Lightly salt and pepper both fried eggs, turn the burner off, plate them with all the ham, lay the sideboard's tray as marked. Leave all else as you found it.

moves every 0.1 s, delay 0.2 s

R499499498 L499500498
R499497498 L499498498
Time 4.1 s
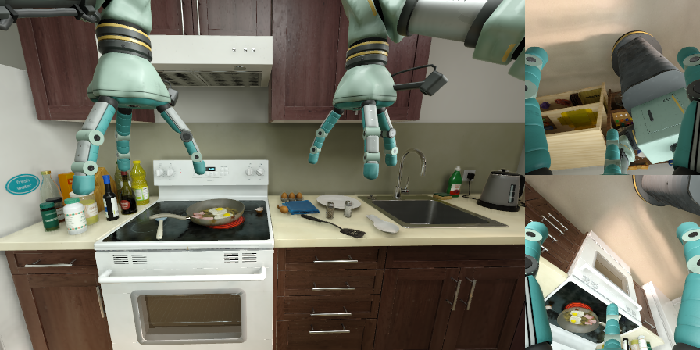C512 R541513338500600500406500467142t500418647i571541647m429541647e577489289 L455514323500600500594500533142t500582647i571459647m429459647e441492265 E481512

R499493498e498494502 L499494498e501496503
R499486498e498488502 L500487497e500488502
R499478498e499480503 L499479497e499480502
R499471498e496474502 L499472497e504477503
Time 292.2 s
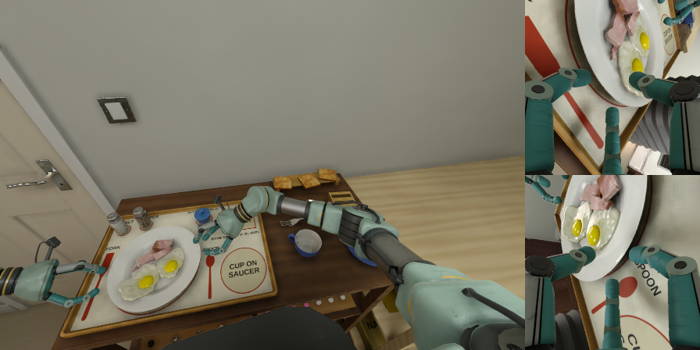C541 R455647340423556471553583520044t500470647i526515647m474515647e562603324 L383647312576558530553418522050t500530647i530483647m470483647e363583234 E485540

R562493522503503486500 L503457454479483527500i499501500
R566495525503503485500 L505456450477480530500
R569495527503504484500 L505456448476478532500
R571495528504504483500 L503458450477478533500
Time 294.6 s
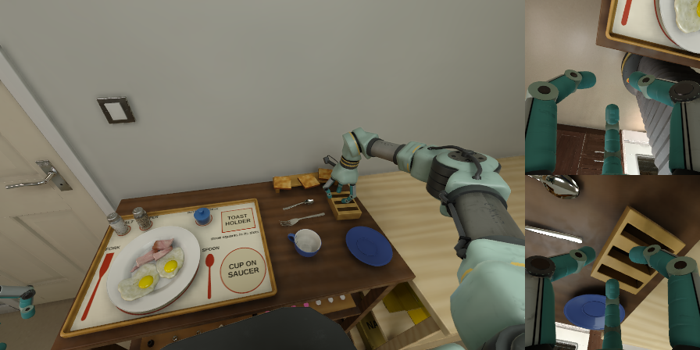C540 R573643389500600500600500509044t500470647i526515647m474515647e598565325 L380616275500600501560500580044t500530647i526485647m474485647e356557209 E485540

hold
hold
hold
R499499499 L500499499
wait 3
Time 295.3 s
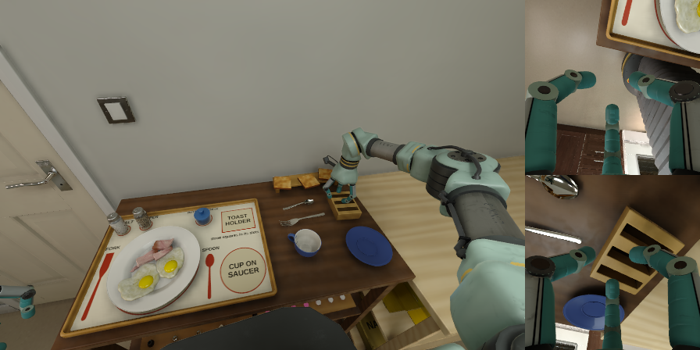C540 R573643389500600500600500509044t500470647i526515647m474515647e598565325 L380616276500600501560500580044t500530647i526485647m474485647e356557209 E485540

Rt500504500i505503500m495503500
Rt500512502i516509501m484509501
Rt500522494i518510502m482511502
Rt500529484i518510501m482511501
Rt500529481i519511499m481511499 L500499499
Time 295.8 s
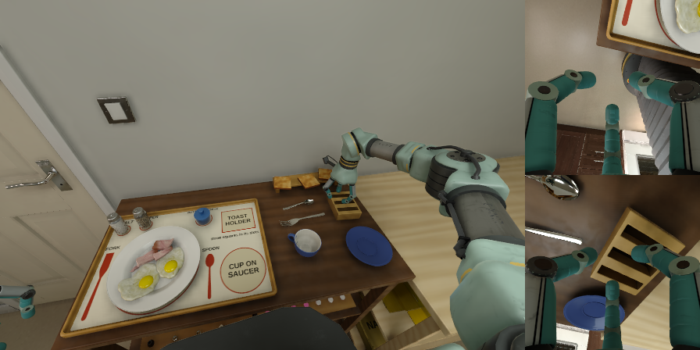C540 R573643389500600500600500509049t500474647i531518647m469518647e597565325 L380616276500600501560500580044t500530647i526485647m474485647e356557209 E485540

Rt500523481i519511498m481511498
Rt500518484i516509498m485509498
Rt500516484i511507498m489506498
Rt500514485i509505498m491505498
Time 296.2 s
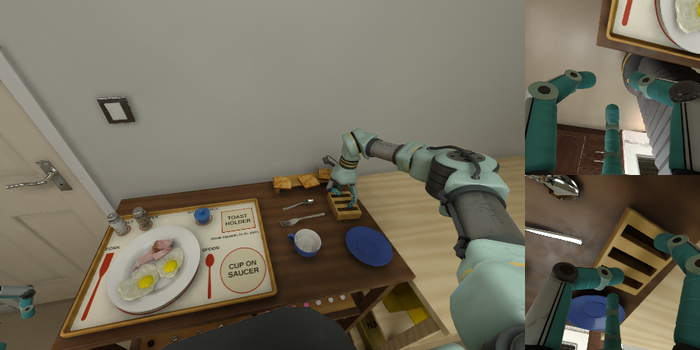C540 R573643389500600500600500509074t500509628i554531648m446532648e597565325 L380616276500600501560500580044t500530647i526485647m474485647e356557209 E485540

Rt500509485i508504499m492504499
Ri506504499m494503499
Rt500500495i506503499m494503499
Rt500499496i506504498m494504498
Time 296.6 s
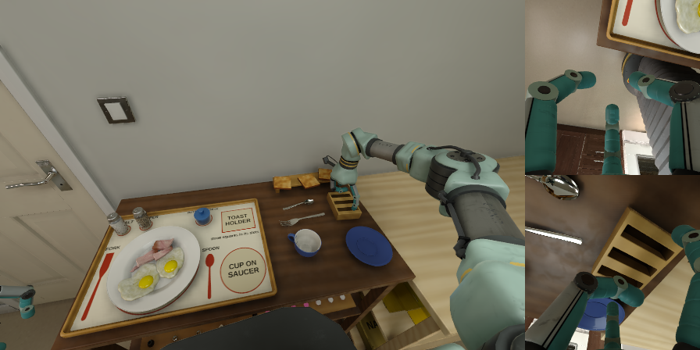C540 R573643389500600500600500509106t500527609i568539646m433539646e597565325 L380616276500600501560500580044t500530647i526485647m474485647e356557209 E485540

Rt500499496i506503498m494504498
R500501499t500499499m497502499
R500505498t500499498i503502499m497502499
R500512498t500499498m498501499
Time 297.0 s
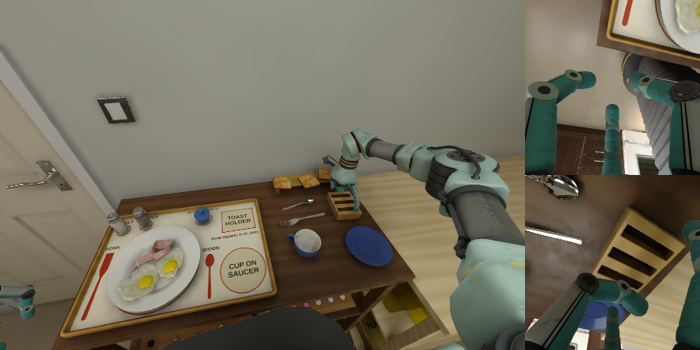C540 R573643389500600500600500509118t500527602i575543644m425543644e597565325 L380616276500600501560500580044t500530647i526485647m474485647e356557209 E485540

R501519497t500500497
R501524498
R501524498
R501520498
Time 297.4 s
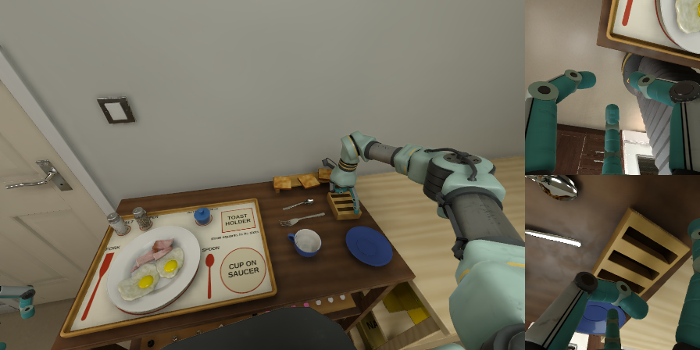C540 R573647389500600500600500509122t500527599i578545643m422545643e597567325 L380616276500600501560500580044t500530647i526485647m474485647e356557209 E485540

R500513498500499500500t500500501
R500506499t500501502
R500502499t500501503
hold
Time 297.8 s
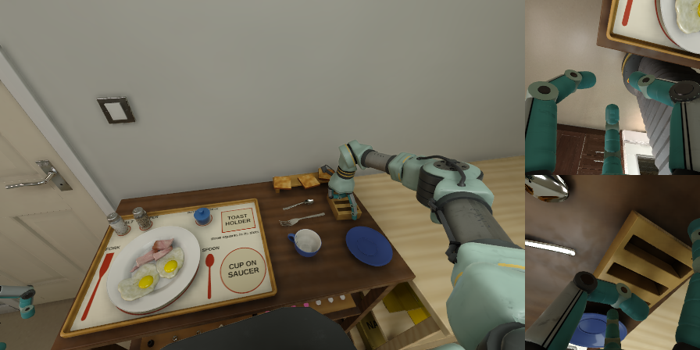C540 R573654389500600500600500509122t500527598i578545643m422545643e595572325 L380616276500600501560500580044t500530647i526485647m474485647e356557209 E485540

hold
Rt500499498
Rt500499498
Rt500499498i495497503m506497504
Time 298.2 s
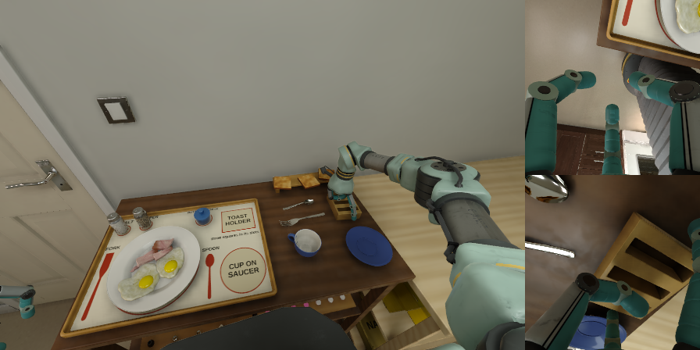C540 R573655389500600500600500510123t500527600i578545643m422545643e594572326 L380616276500600501560500580044t500530647i526485647m474485647e356557209 E485540

Rt500500499i497498502m505497503
Ri497498501m504497502
Rm501499500
Ri499499500m501499500
Rt500499498i498499500m502499500
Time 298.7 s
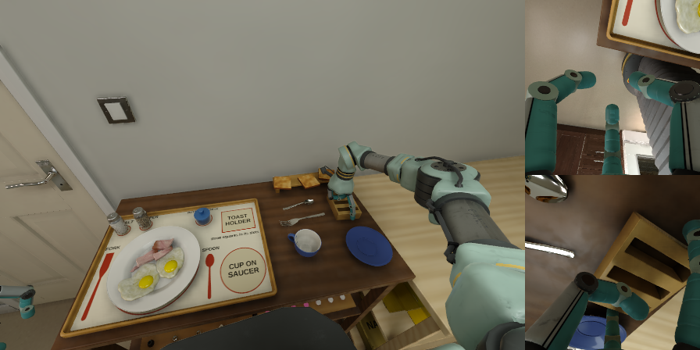C540 R573655389500600500600500510116t500527599i574543645m427542646e595572326 L380616276500600501560500580044t500530647i526485647m474485647e356557209 E485540

Rt500499499i497498501
Rt500499499i497498501m503499501
Rt500499499i496498501m503498501
hold
Rt500500499i497498500m502498500
Ri497498501m502499500
Rt500501500i497498500m503499500
Rt500501501i496498500m503499500
Rm504499500
Rt500500502i494497501m505498501
Rt500500502i491497502m506498501
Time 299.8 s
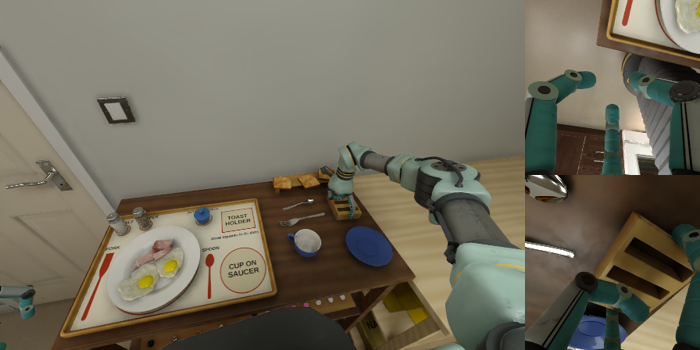C540 R573655389500600500600500510104t500527597i567538646m433538646e594572326 L380616276500600501560500580044t500530647i526485647m474485647e356557209 E485540

Rt500500501i488496503
Rt500499498i488497502
Rt500499498i487498502
R500496499
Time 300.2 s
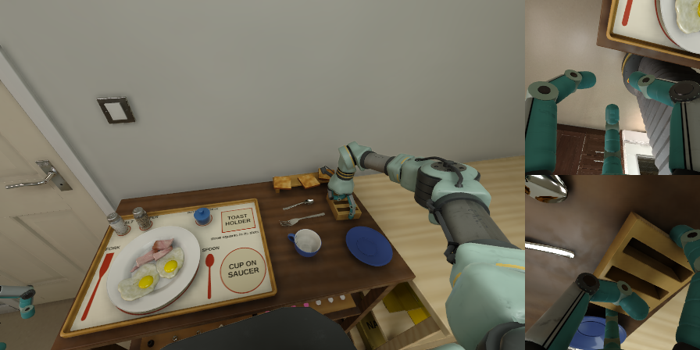C540 R573655389500600500600500510103t500527599i565536646m433537645e595572326 L380616276500600501560500580044t500530647i526485647m474485647e356557209 E485540

R500493499
R497487498500502500500
R492479498500504500500
R480474497500509500500
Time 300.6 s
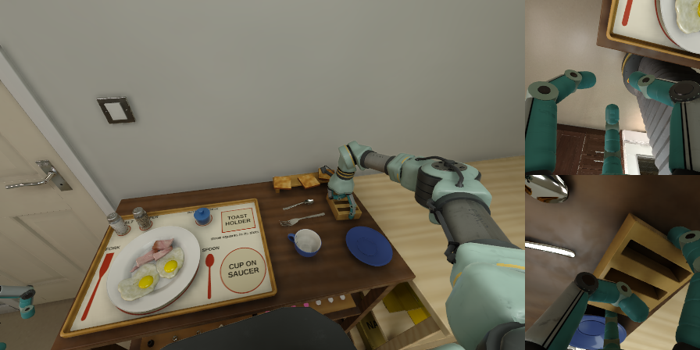C540 R573654389500600500600500510102t500526597i563536646m431538645e595572326 L380616275500600500560500580044t500530647i526485647m474485647e356557209 E485540

R464472497500515500500
R447476495500522500500
R434482495500528499500
R426488494500532499500
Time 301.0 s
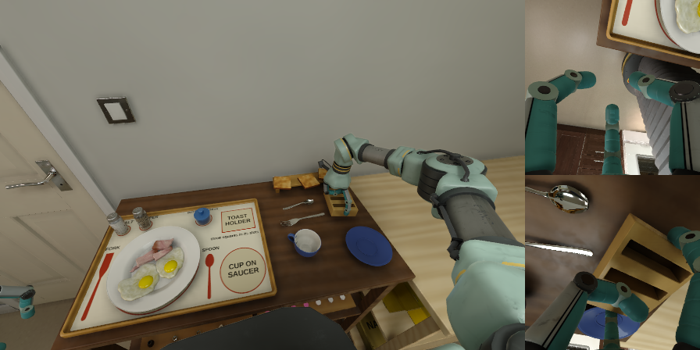C540 R565647389500600500600500498102t500526597i563536646m431538645e595568326 L380616275500600501560500580044t500530647i526485647m474485647e356557209 E485540

R422492494500533500500
R421495494500534500500
R422496493500534500500
R422497494500534500500
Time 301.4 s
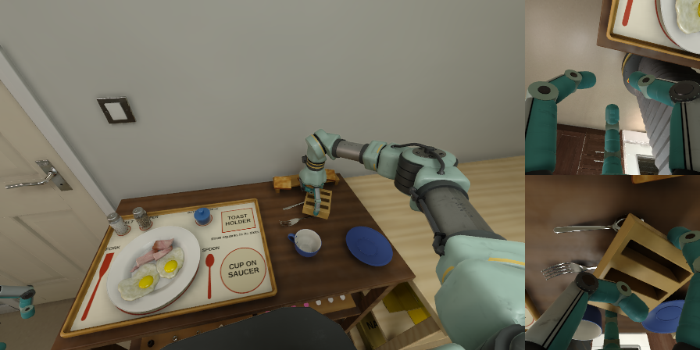C540 R541643387500600500593500463102t500526597i563536646m431538645e585567331 L380616275500600500560500580044t500530647i526485647m474485647e356557209 E485540

R422496494500534500500
R422497494500534500500
R422497493500534500500
R423498493501534500500
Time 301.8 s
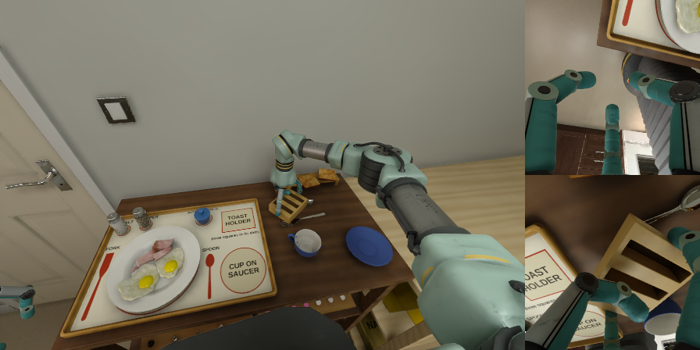C540 R515643385500600500572500430102t500526597i563536646m431538645e567569336 L380616275500600501560500580044t500530647i526485647m474485647e356557208 E485540

R425500494501533500500
R432505494500531500500
R444510495500525500500
R460513495500519500500
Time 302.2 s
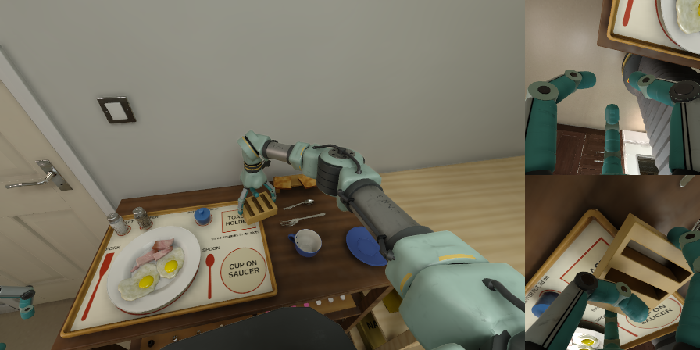C540 R489643384500600500540500408102t500526597i563536646m431537645e543571336 L380616275500600500560500580044t500530647i526485647m474485647e357557208 E485540

R477512496501511500500
R490508497
hold
hold
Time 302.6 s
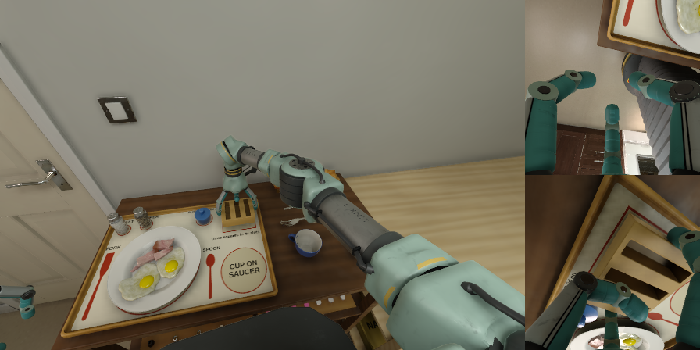C540 R475648383501600500519500402102t500526597i562536646m431537645e522574331 L381616275500600501560500580044t500530647i526485647m474485647e357557209 E485540

R502498497500500501500
hold
hold
R503500497
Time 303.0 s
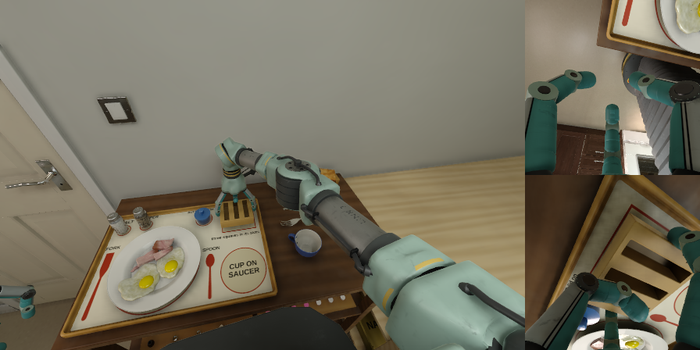C540 R474649383500600500519500402102t500526597i562536646m431537645e520575330 L381616275500600501560500580044t500530647i526485647m474485647e357557209 E485540

R504503497500501500500
R506506496
R506508496
R505508496
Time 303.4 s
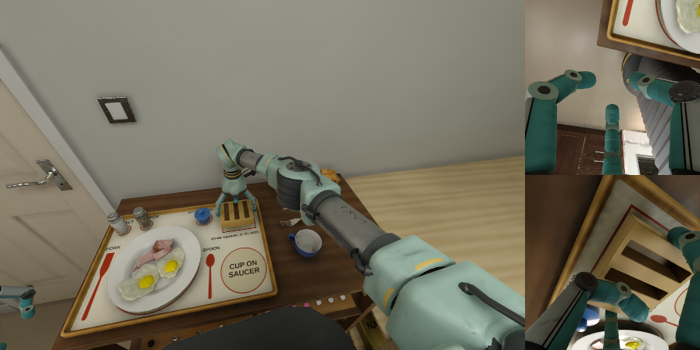C540 R475650383500600500518500402102t500526597i563536646m431537645e521575330 L381616275500600501560500580044t500530647i526485647m474485647e357557209 E485540

R504508497
R503505497
R502502497
hold
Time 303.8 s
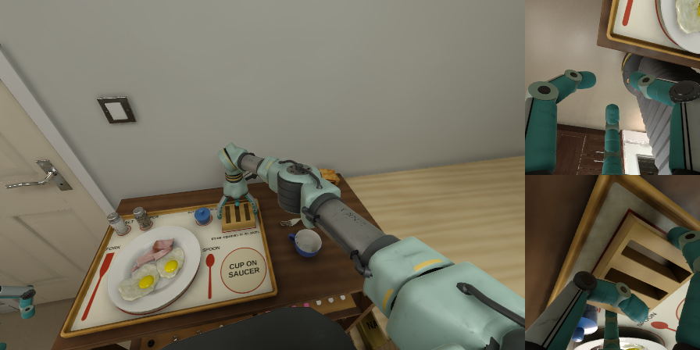C540 R476653382500600500518500402102t500526597i563536646m431537645e521577330 L381616275500600501560500580044t500530647i526485647m474485647e357557209 E485540

hold
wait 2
Rt500500498i500500501m494503498
Rt500500499i503502500m492505497
Rm490506495
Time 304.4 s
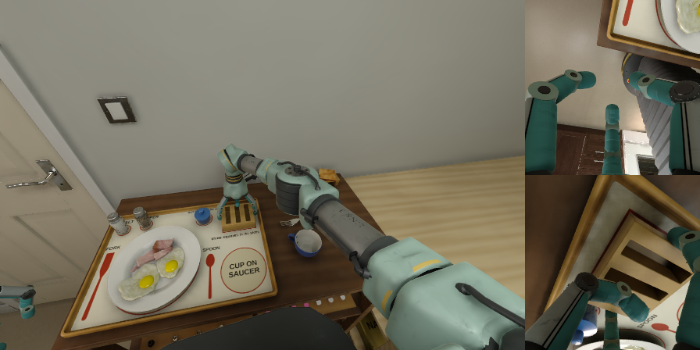C540 R476654382500600500518500402102t500526597i562536646m431538645e520578329 L381616275500600501560500580044t500530647i526485647m474485647e357557209 E485540

R502499497i504502500m493504497
Rt500500501i504502500m500501501
Rm504499503
Rt500501501i504502499m504499503
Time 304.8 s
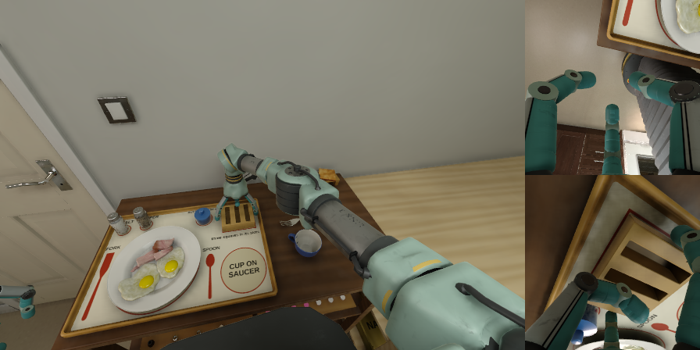C540 R476654382500600500518500402113t500526596i566538646m421543641e520578329 L381616275500600501560500580044t500530647i526485647m474485647e357557209 E485540

Rt500501502i504503499
Ri504503499m501501501
Ri504502499m500501501
Rt500499498i504502498
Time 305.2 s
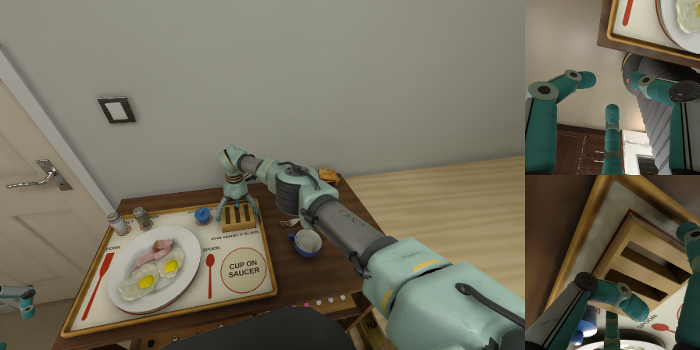C540 R476654382500600500518500402114t500527597i570540646m424543643e520578329 L381616275500600501560500580044t500530647i526485647m474485647e357557209 E485540

Rt500499499
Rt500499499
Rt500499499i501501500
Rt500500499
hold
R502495497
R503491497
R505484498499497500500t500500501
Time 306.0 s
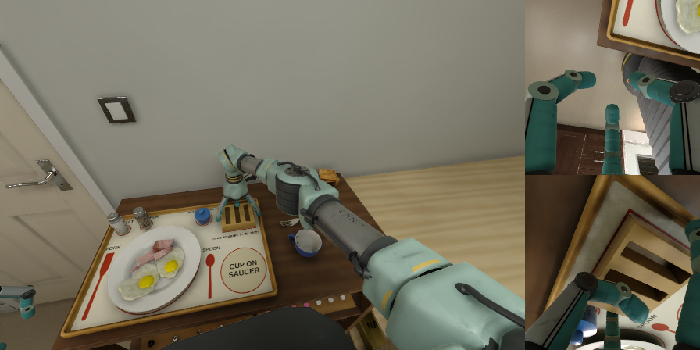C540 R476654382500600500518500402118t500526596i576544644m424544644e520578329 L381616275500600501560500580044t500530647i526485647m474485647e357557209 E485540

R508479499499492499500
R513477499497483499500t500501502
R518478500496474498500
R524482501494465497500
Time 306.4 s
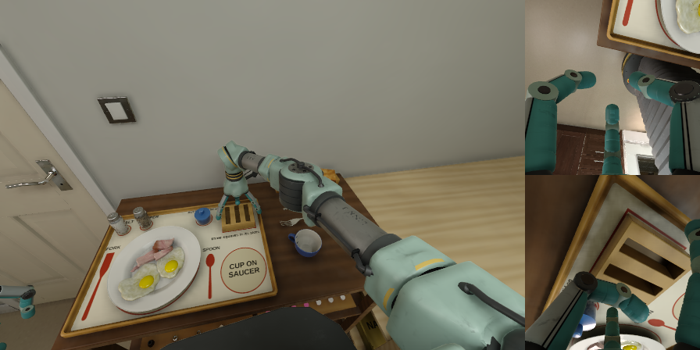C540 R476650382500600499521499402119t500526597i576544644m424544644e522576331 L381616275500600501560500580044t500530647i526485647m474485647e357557209 E485540

R527486502493459496500t500499498
R529489503493455495500t500499499
R528492504494454494500t500499499
R527493506495453493500t500499499
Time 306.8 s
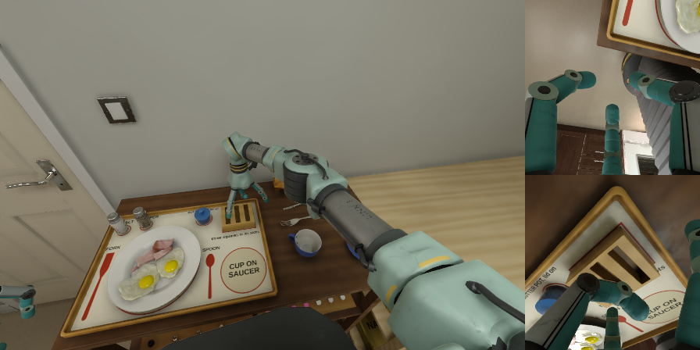C540 R482645383504600496548494412119t500527598i576544644m424544644e524571332 L381616275500600501560500580044t500530647i526485647m474485647e357557209 E485540

R527495507496454493500t500500499
R526497507497453492500
R527497507498453492500
R527498508499453492500t500500501
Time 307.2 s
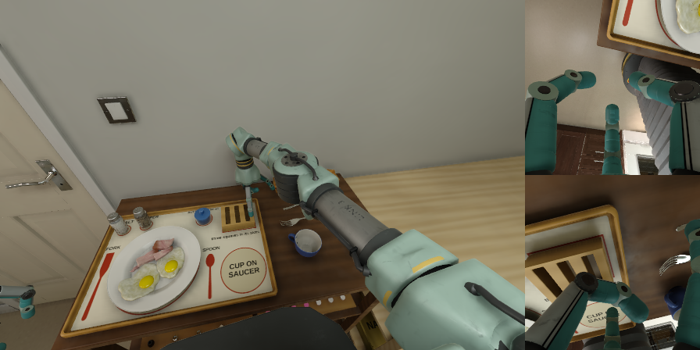C540 R492643386515599493588483455118t500526596i576544644m424544644e519570330 L381616275500600501560500580044t500530647i526485647m474485647e357557209 E485540

R528498509500454492500t500500501
R527498509501454492500t500501502e538495510
R526498508502454492500
R526498508503454492500t500501502
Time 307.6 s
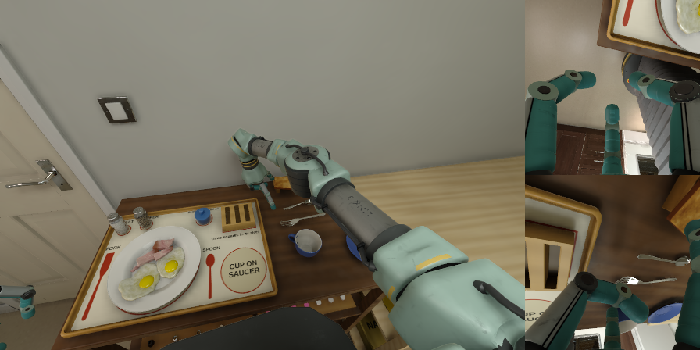C540 R500642390526597503596474506119t500526596i576544644m424544644e528568334 L381616275500600501560500580044t500530647i526485647m474485647e357557209 E485540

R526498509504454492500t500500501
R527499509505454493500t500499499
R528499508506454494500
R528500508507454496500
